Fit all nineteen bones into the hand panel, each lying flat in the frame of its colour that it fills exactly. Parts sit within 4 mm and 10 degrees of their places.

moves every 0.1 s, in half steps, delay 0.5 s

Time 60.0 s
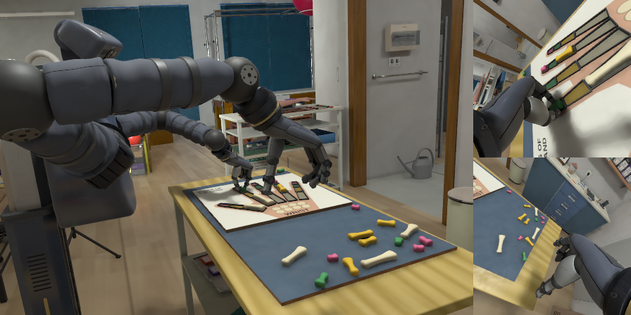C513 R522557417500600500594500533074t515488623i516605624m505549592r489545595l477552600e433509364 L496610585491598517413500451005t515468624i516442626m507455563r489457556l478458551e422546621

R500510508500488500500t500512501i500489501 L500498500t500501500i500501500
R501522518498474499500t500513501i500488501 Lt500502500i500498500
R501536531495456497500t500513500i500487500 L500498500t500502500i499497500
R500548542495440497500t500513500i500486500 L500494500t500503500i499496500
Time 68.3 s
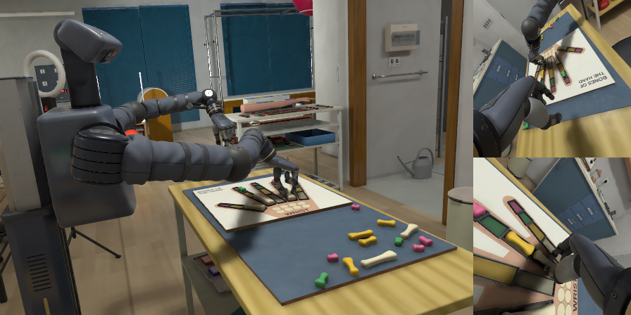C513 R536610560504598481598499517004t516533624i516559625m507545563r489543556l478542551e493563485 L480580626500600500444500583020t515477625i515429626m507456574r490459566l479461560e395539627

R500492500t500497500i500504500e504486501
R500486500t500493500i500508500m500500502r500499502l500499501e506476500
R500476500i499507500m500499505r500499504l501497503e506472500
R499470498t499495500i499506500m500500506l501498505e507476496
R502472487500494500500m500500506r500499506
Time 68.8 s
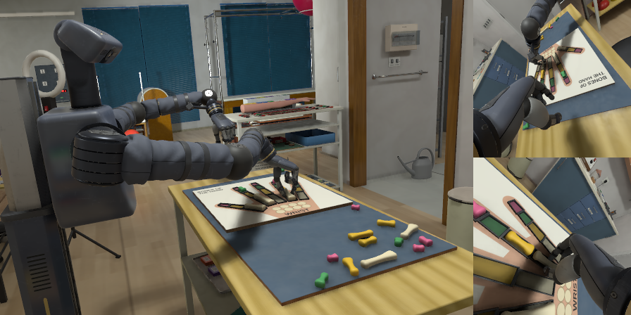C513 R536610560504598481599499517007t516531624i516561625m507545563r489543556l478542551e493561485 L480580626500600500444500583020t515477625i515429626m507456574r490459566l479461560e395539627

R508478472500486500500m500500506
R519482446501476502500r500499505l500500502
R524488422501466502500r500500502
R530494401500456500500m500500502r500500502l500500502
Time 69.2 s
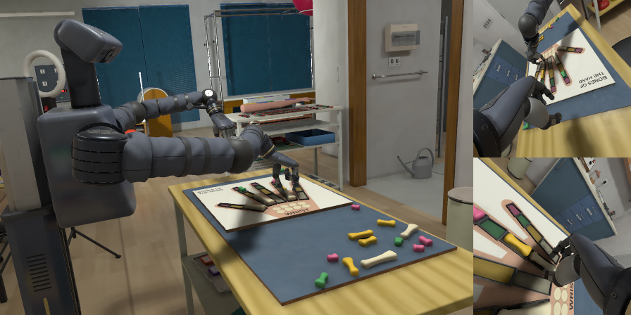C513 R536605560504598481598499517018t516524624i516569625m507544567r490541559l478539554e495556484 L480580626500600500444500583020t515477625i515429626m507456574r490459566l479461560e395539627

R534496391498450501500
R536498386499448502500l501500502
R536500386501448502500
R536500384500448500500
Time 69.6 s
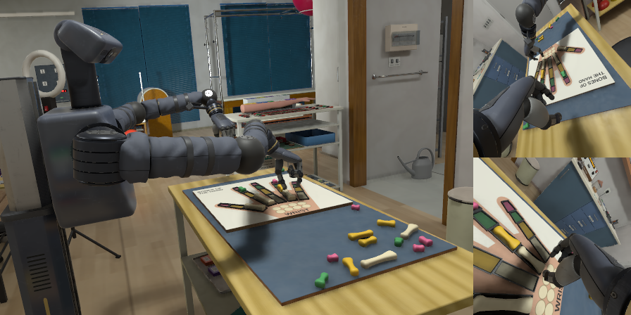C513 R539601549507598482594499534019t515523624i515571625m507544573r490540565l478539557e504556468 L480580626500600500444500583020t515477625i515429626m507456574r490459566l479461560e395539627

R536500384500448500500
R536502386498448501500
R536500386498448501500e471486400
R536500386500448500500
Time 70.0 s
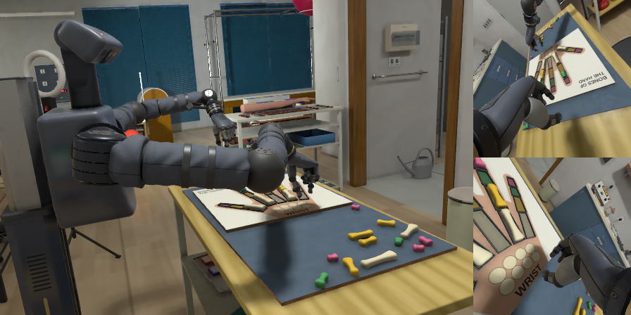C513 R547601524513598486573500568019t515523624i515571625m507544574r490541566l479539559e508558435 L480580626500600500444500583020t515477625i515429626m507456574r490459566l479461560e395539627

R538500386500448500500
R536500386498446501500
R536500386498446501500
R536504386500446500500
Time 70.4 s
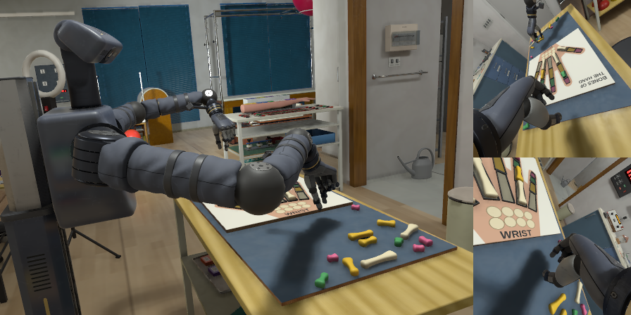C513 R554601499518598492541500591019t515523624i515571625m507544574r490541566l479539559e503557409 L480580626500600500444500583020t515477625i515429626m507456574r490459566l479461560e395539627

R535508389500448500500
R532514400498452501500
R529520416498458501500
R520528442498470501500
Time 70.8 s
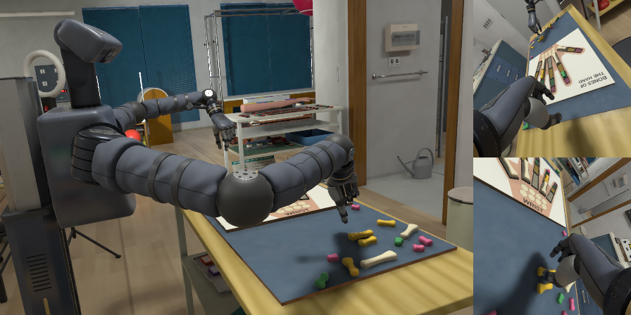C513 R562601474520598499503500600019t515523624i515571625m507544574r490541566l479539559e497557397 L480580626500600500444500583020t515477625i515429626m507456574r490459566l479461560e395539627

R510532465498482499500
R505524484
R503514495
hold
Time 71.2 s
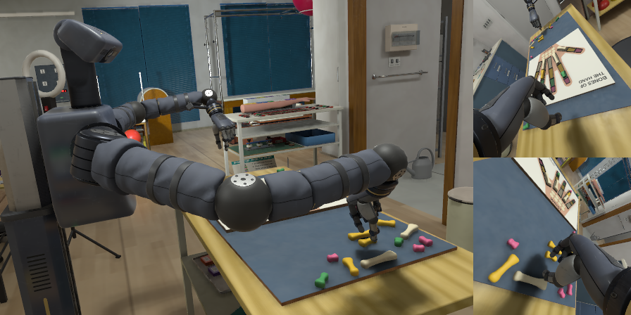C513 R569604452519598507468500595019t515523624i515571625m507544574r490541566l479539559e498558400 L480580626500600500444500583020t515477625i515429626m507456574r490459566l479461560e394539627

R501502502500498500500
hold
R500498500
hold
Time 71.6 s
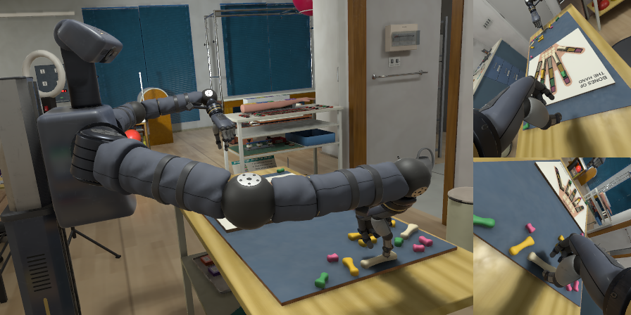C513 R570609447518598508460500592019t515523624i515571625m507544574r490541566l479539559e500559403 L480580626500600500444500583020t515477625i515429626m507456574r490459566l479461560e394539627

hold
hold
R499512498t500504500i500497500
R499524498e500502500
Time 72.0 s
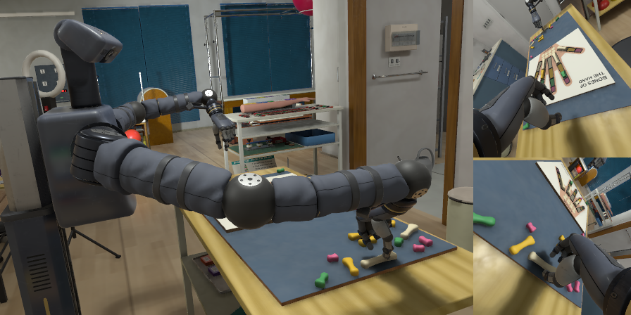C513 R571609447518598508460500591019t515523624i515571625m507544574r490541566l479539559e500559403 L480580626500600500444500583020t515477625i515429626m507456574r490459566l479461560e395539627

R500524500t500504500i500497500
R500514500t500503500i500497500
Rt500503500i500497500
Rt500503500i500497500
R500500500t500503500i500496500
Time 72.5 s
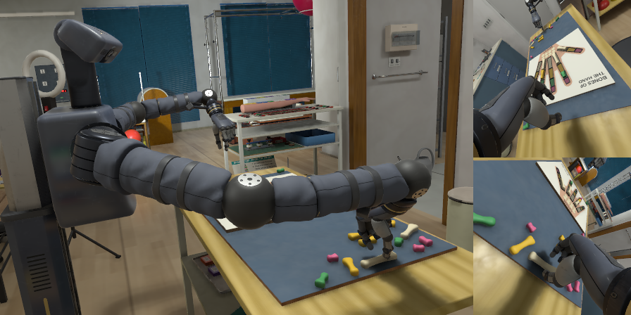C513 R570611447518598508460500591017t515525624i515569625m507544574r490541566l479539559e500560403 L480580626500600500444500583020t515477625i515429626m507456574r490459566l479461560e395539627

Rt500503500
Rt500503500i500496500
R500498500t500503500i500496500
R500486500t500503500i500496500
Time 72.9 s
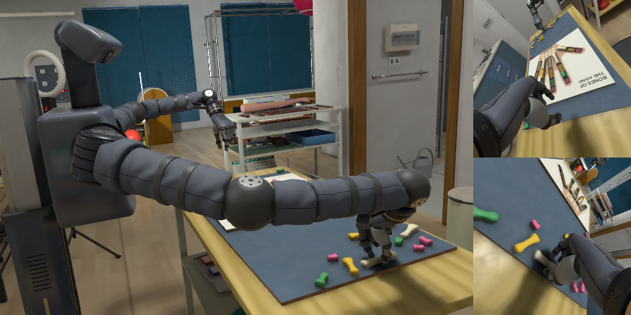C513 R570614447518598508460500591011t515529624i516566625m507544574r490541566l479539559e500560403 L480580626500600500444500583020t515477625i515429626m507456574r490459566l479461560e395539627

R498472501500502500500t500501500i500499500
R495458510500506500500t500505498i501495498m500500498r500500499l500500499
R487454527500512500500t501510497i502491497m500500497r500500497l500500497
R477460553500522500500t501511497i502490497l501500497
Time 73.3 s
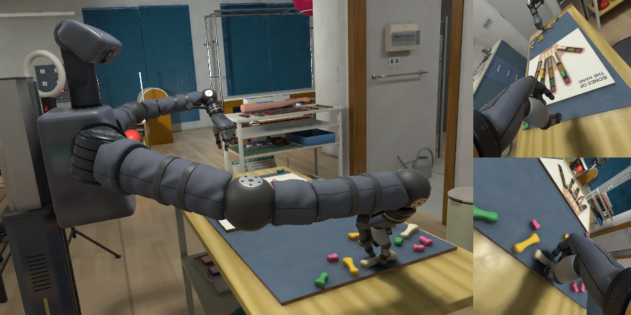C513 R570614447518598508460500591006t515532624i516562625m507544574r490541566l479539559e500560403 L480580626500600500444500583020t515477625i515429626m507456574r490459566l479461560e395539627

R467468575500532500500m500500497r500500497
R458480596501540502500i501490497m500500497r500500497l501501498e489494478
R454490608501544502500m500500497l501501498e495492489
R451496613502546499500m500500497r500500497l500500498e502492501
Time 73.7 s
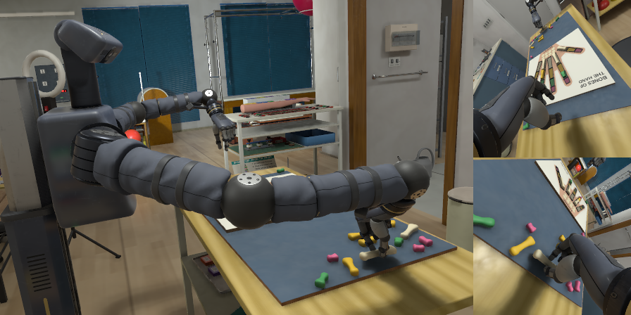C513 R570607448519598507463500593005t515533624i516560625m507544573r490541566l479539559e499558400 L480580626500600500444500583020t515477625i515429626m507456574r490459566l479461560e395539627

R451498613502548499500m500500497l500500498e512492517
R451498613502548499500m500500497r500501497l500500498e519498534
R451498613502548499500e527500553
R451500613501548502500t501510497m500500497r500501498l500501498
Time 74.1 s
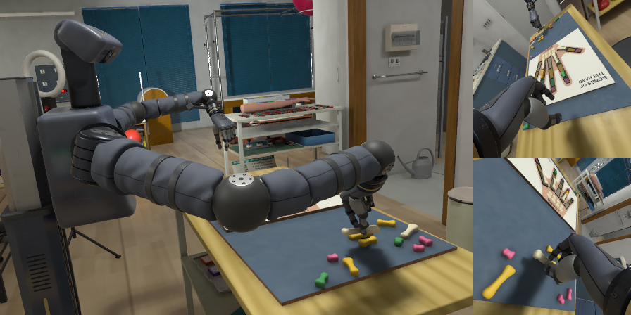C513 R562601466519598501488501599004t515534624i516560625m507544570r490540562l479540555e496556396 L480580626500600500444500583020t515477625i515429626m507456574r490459566l479461560e395539627

R453500613501550502500
R453498613502550499500m500501498r500501498
R453498613502548499500
R455500612500548500500e516502629
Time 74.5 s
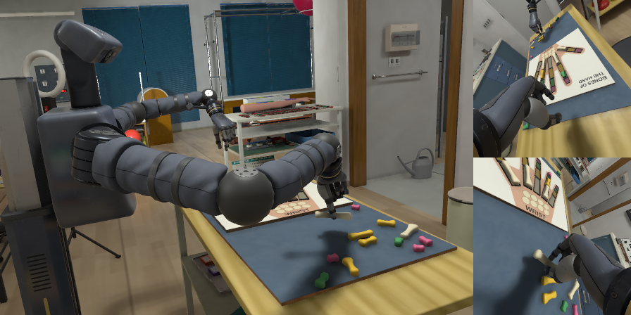C513 R552601491520598495523501597004t515534624i516560625m507544566r490541559l479540553e501556403 L480580626500600500444500583020t515477625i515429626m507456574r490459566l479461560e395539627

R455500612500550500500
R453500613499548498500
R452502609499546498500
R457504599502542499500
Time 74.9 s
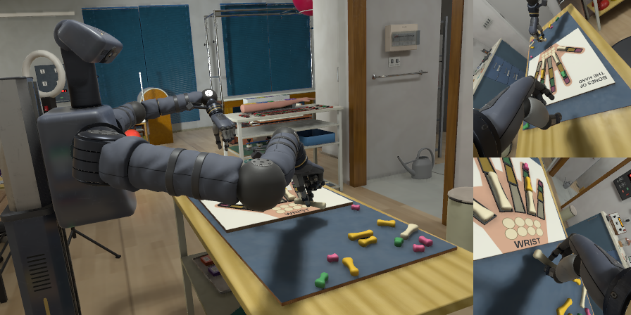C513 R542601516516598489556500583004t515534624i516560625m507545563r490542557l478541551e507558426 L480580626500600500444500583020t515477625i515429626m507456574r490459566l479461560e395539627

R463508585502536499500e462484614
R474512560500526500500e469472583
R484512536500516500500e477486549
R492512515
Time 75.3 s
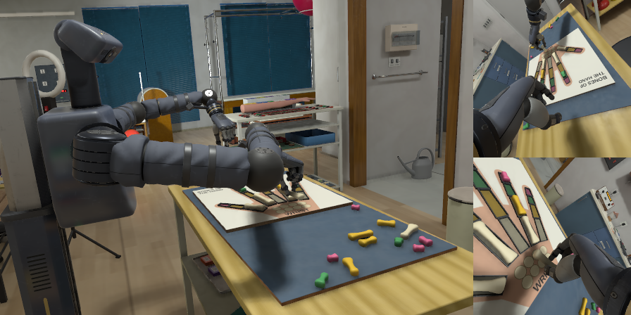C513 R532601541511598483582501557004t515534624i516560625m507545563r490542556l478541551e506558458 L480580626500600500444500583020t515477625i515429626m507456574r490459566l479461560e395539627

R499510502
hold
R500502500
hold
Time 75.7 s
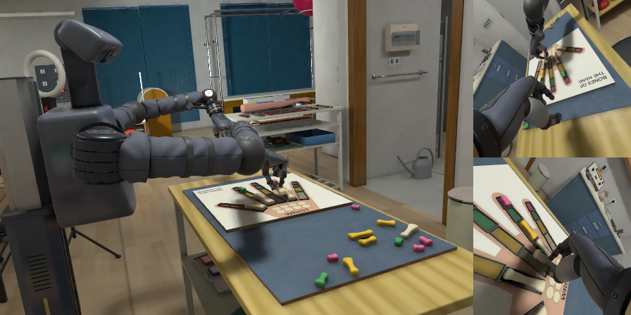C513 R525603558506598481594501535004t515534624i516560625m507545563r490542556l478541551e499555477 L480580626500600500445500583020t515477625i515429626m507456574r490459566l479461560e395539627

hold
hold
R499510498497498497500
R501520498494494495500
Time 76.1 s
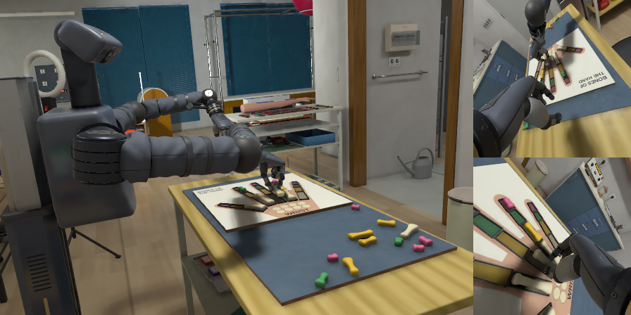C513 R525605559506598481594500534004t515534624i516560625m507545563r490542556l478541551e499556478 L480580626500600500444500583020t515477625i515429626m507456574r490459566l479461560e395539627

R500522500
R500518500498498501500
R500514500
R500508500
hold
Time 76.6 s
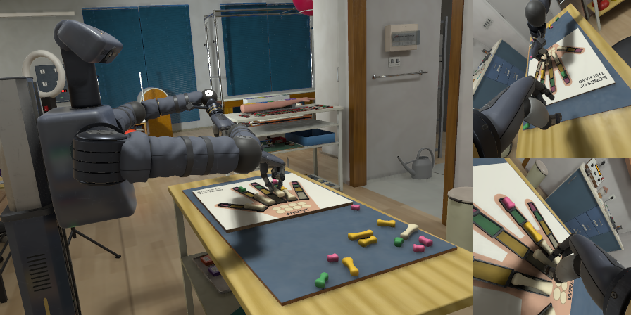C513 R524607559508598480594500535004t515534624i516560625m507545563r490542556l478541551e499557478 L480580626500600500444500583020t515477625i515429626m507456574r490459566l479461560e395539627

hold
hold
R499502498
hold
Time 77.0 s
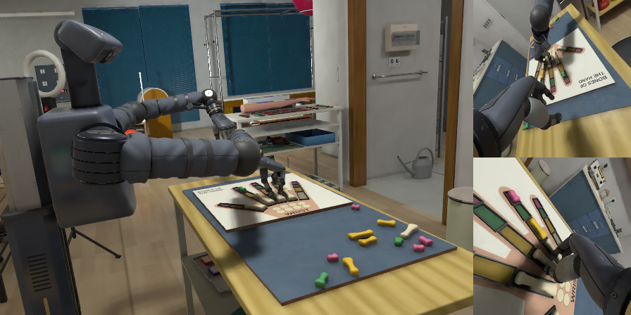C513 R525610559508597479593500537004t515533624i516560625m507545563r490542556l478541551e498558479 L480580626500600500444500583020t515477625i515429626m507456574r490459566l479461560e395539627

hold
Rt501505499i501495499
R500500500t500501500i500500501
Rt500499500i500502500
R502498499t500498500i500503500
R502494499t500496499i500504499
R500486500t500492500i500508500m500500502r500499502l500499502
R498476499t500492500m500499506l500499505
R499470498r500499506l500499504
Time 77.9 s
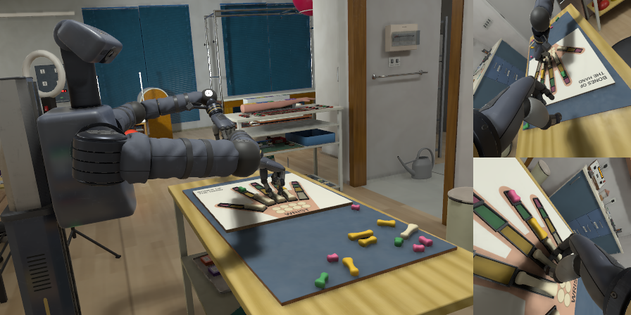C513 R525610559508597479593500537006t515532624i516561626m507545563r490542556l478541551e498558478 L480580626500600500444500583020t515477625i515429626m507456574r490459566l479461560e395539627

R504472486502496499500m499500506r500499504
R508476470502488501500m499499505l501500502
R513484441506478505500m499499505r500500502e539492417
R518488415508470506500m500500502r500500502e546494377
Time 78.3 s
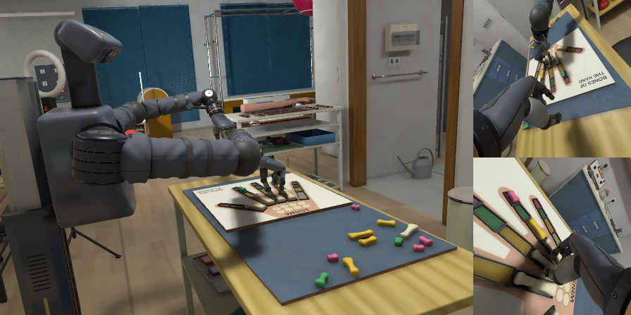C513 R525608559508597479593500537014t515527624i516567625m507545564r490541557l478540552e498557478 L480580626500600500444500583020t515477625i515429626m507456574r490459566l479461560e395539627

R524492394511462507500i499500500m500500502r500500502l500500502
R527496383511456509500m500500501r500500502
R528500379509454510500r500500502l500500502
R528500379510454512500r500500502e488500338
